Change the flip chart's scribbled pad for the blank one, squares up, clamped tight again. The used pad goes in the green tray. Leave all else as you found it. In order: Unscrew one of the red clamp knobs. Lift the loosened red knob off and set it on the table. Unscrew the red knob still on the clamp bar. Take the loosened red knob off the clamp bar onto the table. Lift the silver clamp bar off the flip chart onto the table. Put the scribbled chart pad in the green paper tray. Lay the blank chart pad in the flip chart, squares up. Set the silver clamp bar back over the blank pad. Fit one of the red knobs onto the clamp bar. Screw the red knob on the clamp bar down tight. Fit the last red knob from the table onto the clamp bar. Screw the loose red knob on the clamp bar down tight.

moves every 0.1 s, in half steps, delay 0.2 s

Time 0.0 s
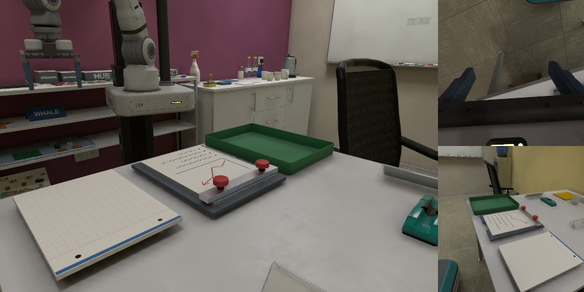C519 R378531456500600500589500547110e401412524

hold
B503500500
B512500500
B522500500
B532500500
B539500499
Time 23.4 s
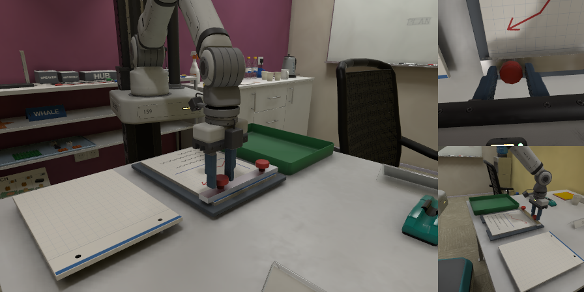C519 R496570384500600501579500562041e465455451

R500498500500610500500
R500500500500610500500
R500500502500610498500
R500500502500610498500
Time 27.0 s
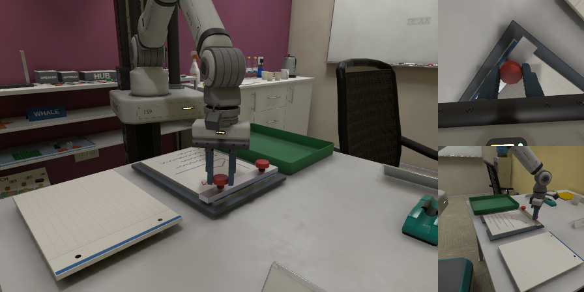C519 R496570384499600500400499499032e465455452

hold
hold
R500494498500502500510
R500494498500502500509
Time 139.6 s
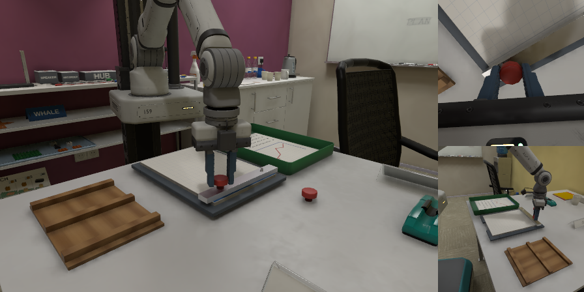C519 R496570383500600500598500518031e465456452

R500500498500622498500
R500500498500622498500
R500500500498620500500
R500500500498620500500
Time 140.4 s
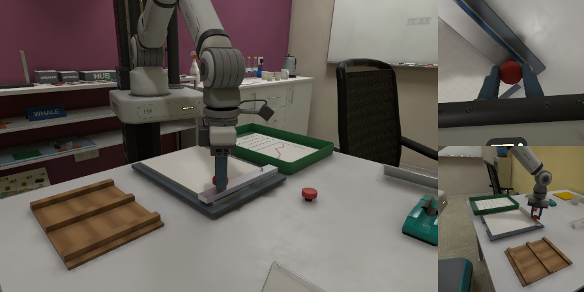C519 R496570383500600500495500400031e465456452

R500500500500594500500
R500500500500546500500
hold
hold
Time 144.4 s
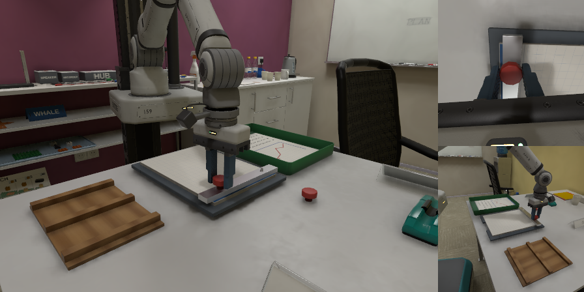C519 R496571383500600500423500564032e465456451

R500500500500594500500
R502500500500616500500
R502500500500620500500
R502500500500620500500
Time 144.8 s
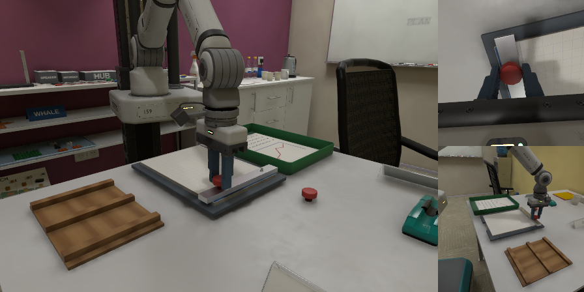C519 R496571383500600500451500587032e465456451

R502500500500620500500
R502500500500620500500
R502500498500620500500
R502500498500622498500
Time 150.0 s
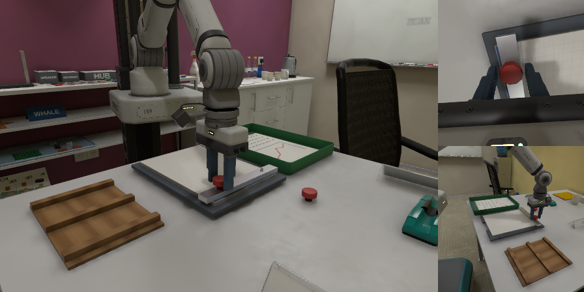C519 R496571383500600500430500571041e465457451

R500500500500434500500
R500500500500476500500
hold
hold
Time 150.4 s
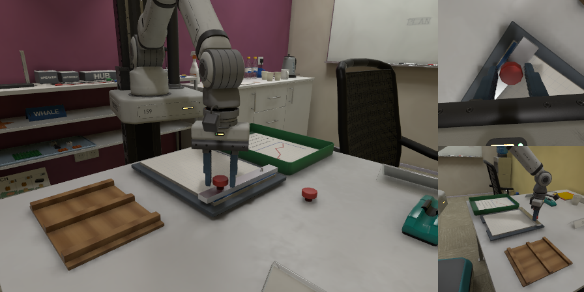C519 R496571383500600500400500509035e465457451

hold
R500498500500508500500
R500498500500546500500
R500498500500586500500
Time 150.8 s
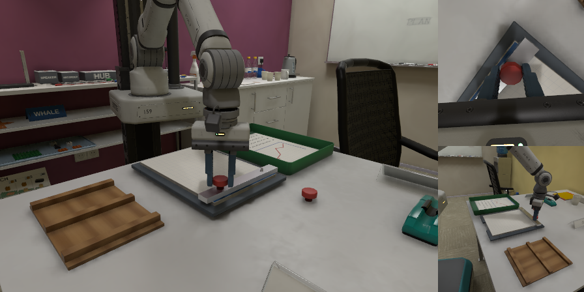C519 R496571383500600500400500508032e465456451

R500498500500606500500
R500498500500610500500
R500498500500612500500
R500498500500612500500
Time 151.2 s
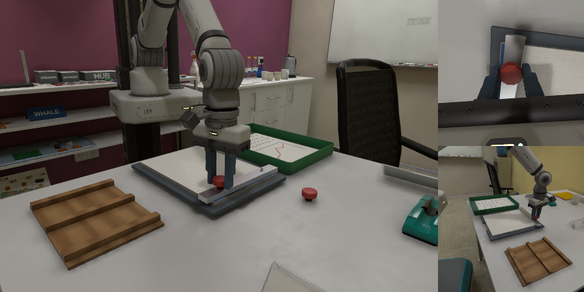C519 R496571383500600500424500565032e465456451

R502498500500610500500
R502498500500610500500
R502498500500612500500
R502498500500612498500
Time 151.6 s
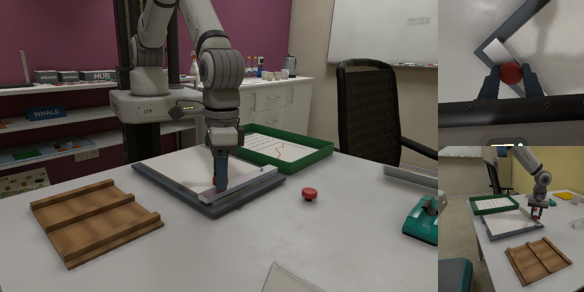C519 R496571383500600500497500600032e465456452

R502498498500610498500
R502498498500610498500
R500498498500610498500
R500498498500612498500
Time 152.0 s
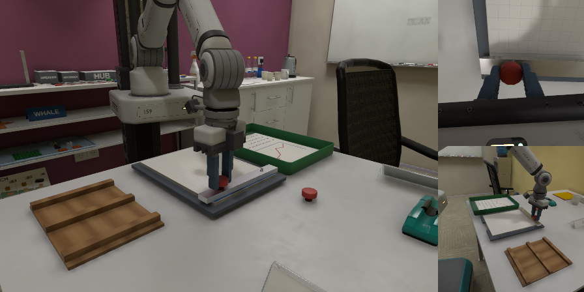C519 R496571384500600500571500570032e465456452

R500498498500612498500
R500498498500610498500
R500498498500610498500
R500498498500612498500
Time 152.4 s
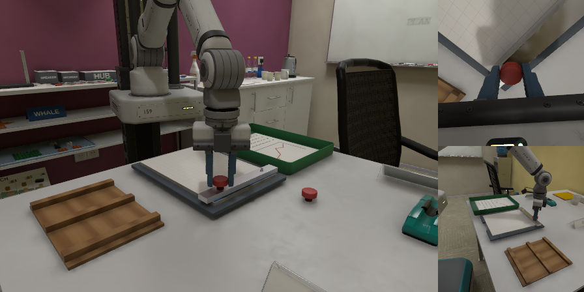C519 R496571384499600500600501494032e465456452

R500498498500612498500
R500498498500610500500
R498498498500610500500
R498498498498612500500
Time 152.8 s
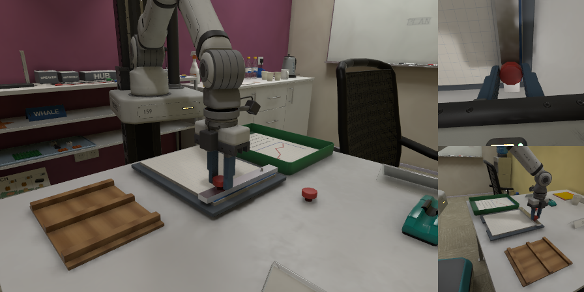C519 R496571384500600501563501423032e465457451

R498498498500612500500
R498498500500604500500
R498498500500566500500
hold
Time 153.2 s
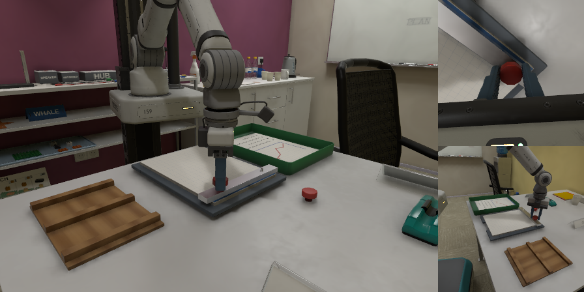C519 R496571383500600500487500401032e465457451

hold
R498498500500504500500
hold
R498498500500504500514
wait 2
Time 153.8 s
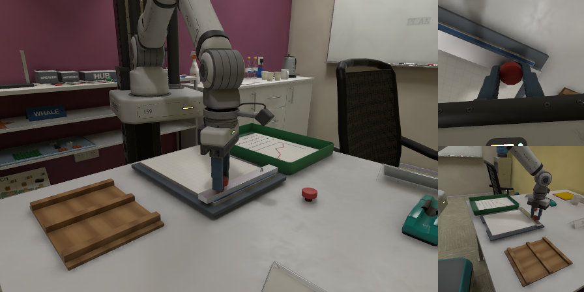C519 R496571383500600500469500405032e465457451

hold
R502498500500494500500
R506480500500458500500
R514462503500422500500
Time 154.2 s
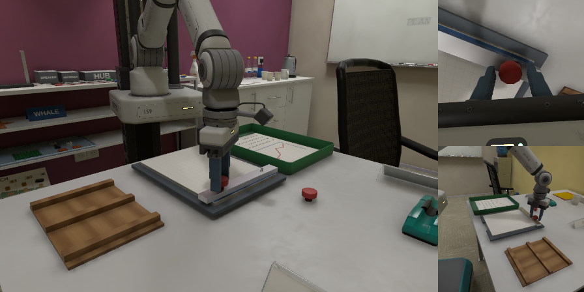C519 R496571383500600500467500405046e464456451

R538460505498404500500
R564472507498402500500
R580486508500402500500
R586498508500402502500
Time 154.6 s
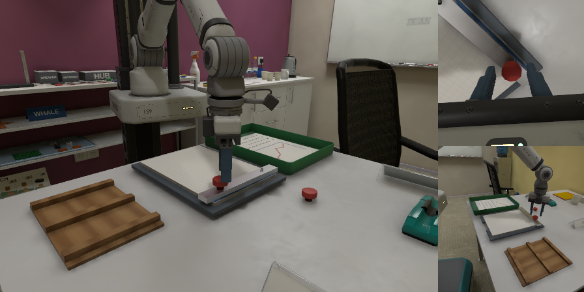C519 R500565384500600500515500401046e466454454

R588504509500402500500
R588504509500402500500
R586504508500402500500
R586504508500402500500
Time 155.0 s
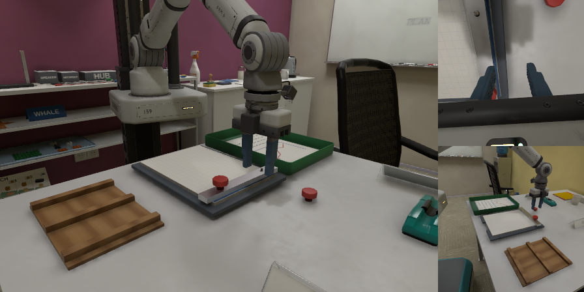C519 R518563386500600500578500437046e475459455

R586506506500402500500
R580510506500400498500
R558522506500400498500
R534532505500408500500
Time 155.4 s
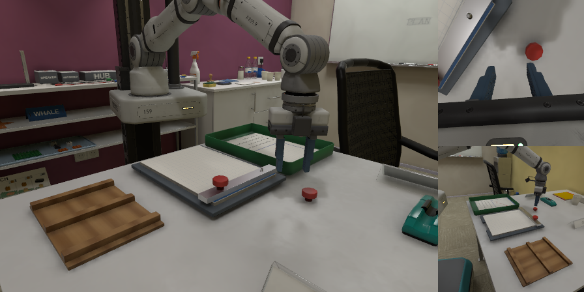C519 R537564388499600500600501506046e485470456

R516522501498444500500
R504508498498480500500
R498498500
hold
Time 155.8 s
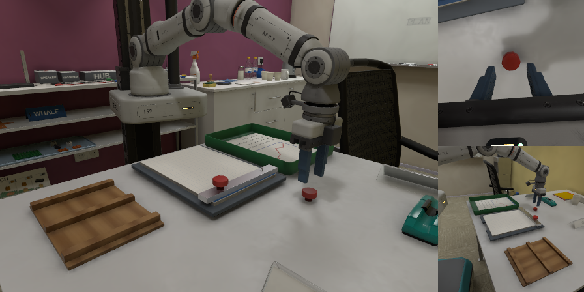C519 R546570389500600500578500563046e490479457

R500502500
R500516500
R498530500
R498538500
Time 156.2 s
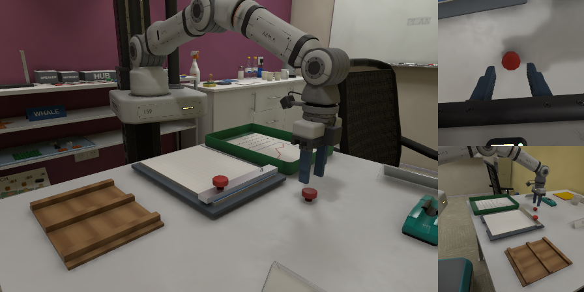C519 R546570389500600500577501564046e490479457

R500536500
R500530500
R500522500
R500514500
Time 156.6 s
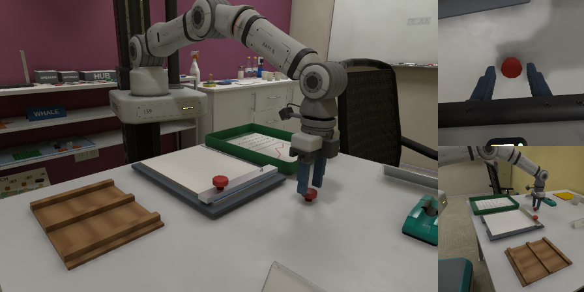C519 R545577389499600500577500564046e490484456

R500508500
hold
hold
R500498500500500498476
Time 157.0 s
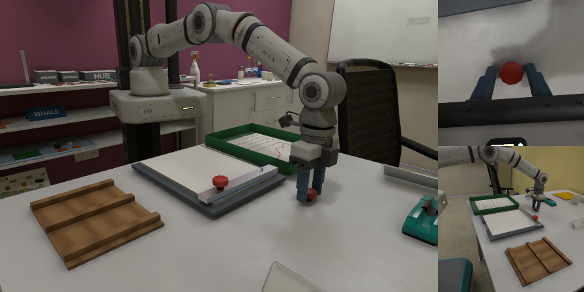C519 R545581389500600500577500564046e491486455

hold
R500498500500500500500
R500500500
hold
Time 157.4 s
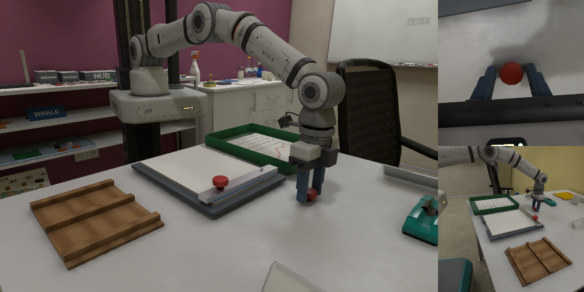C519 R545581389500600500577500564046e491486455

hold
hold
hold
R500482500500486500500
R500464500500466500500
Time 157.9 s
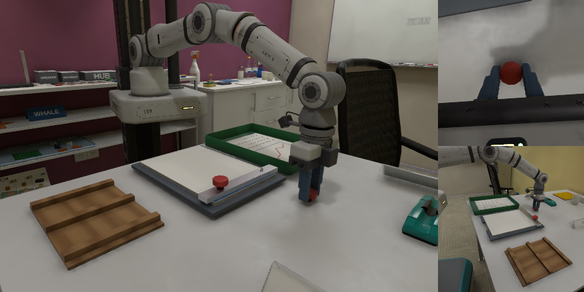C519 R545581389500600500577500564032e491486455

R500446502500436500500
R498442502500410500500
R496434502500400500500
R491432507500396502500
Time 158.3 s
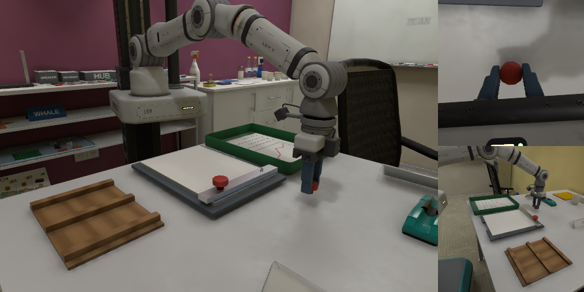C519 R545574389500600500558500581032e490482456

R479440518500396502500
R466454529500396500500
R453472537500396500500
R447488544500394500500
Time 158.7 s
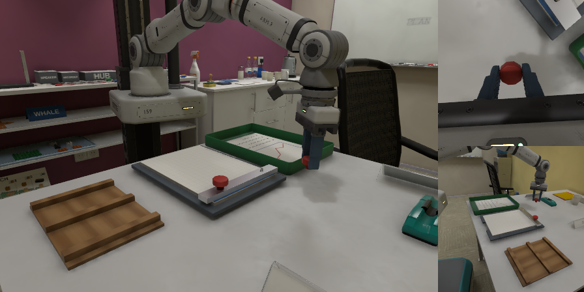C519 R543561391500600500485500599032e488470458

R444496546500394500500
R445498544500396500500
R451502540500396500500
R459504535500394502500
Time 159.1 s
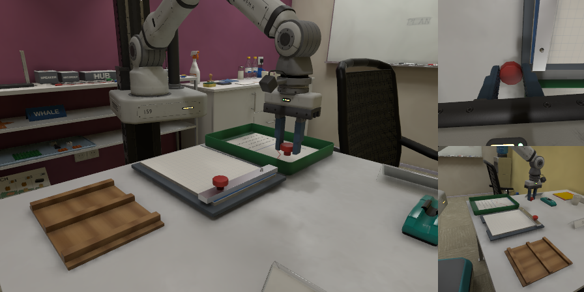C519 R532557399500600500420500559032e481453464

R470508524500394502500
R479510514500402500500
R489508507500440500500
R498502504500478500500
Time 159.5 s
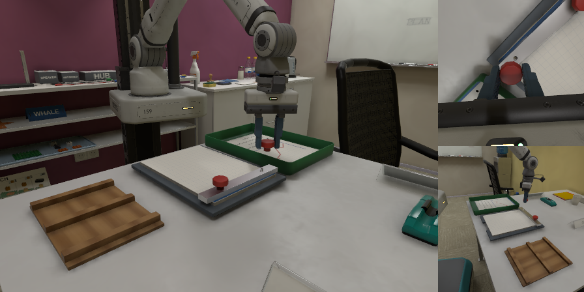C519 R523558406500600500401500485032e477445467

hold
hold
R500516500
R500532502
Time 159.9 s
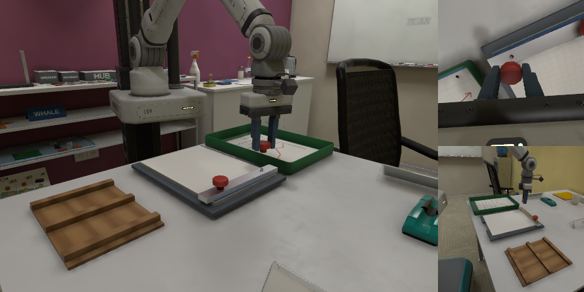C519 R522559407500600500409500459032e476445467

R500540500
R500534500
R498526500
R500518500
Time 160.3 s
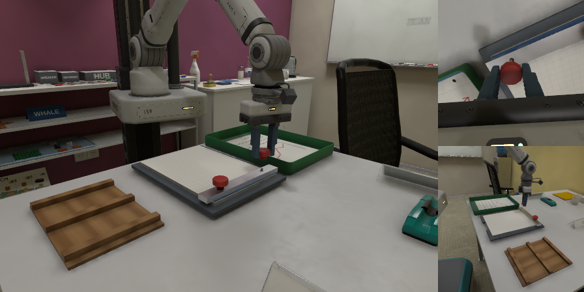C519 R522564407500600500409500459032e478447466

R500512500
R500510500
R500508500
R500506500
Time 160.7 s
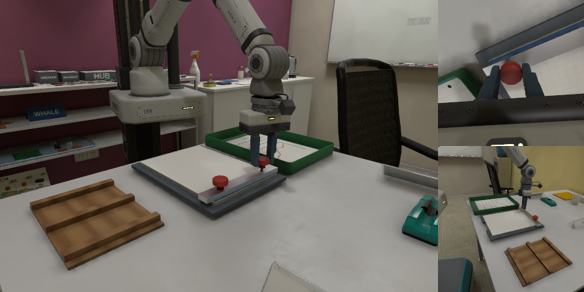C519 R522569407500600500409500459032e478450464

hold
hold
R500504500500550500500
R500504500500600500500
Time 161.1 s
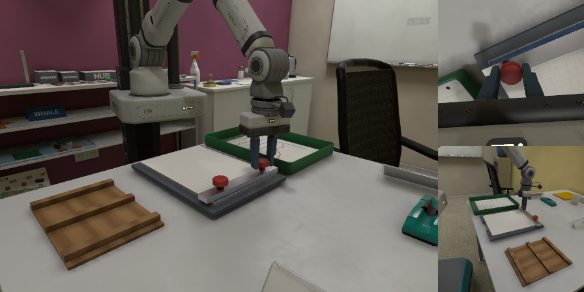C519 R521570407500600500409500459032e479451464

R500504500500620500500
R500504500500620498500
R498504500500622498500
R498504500500622500500
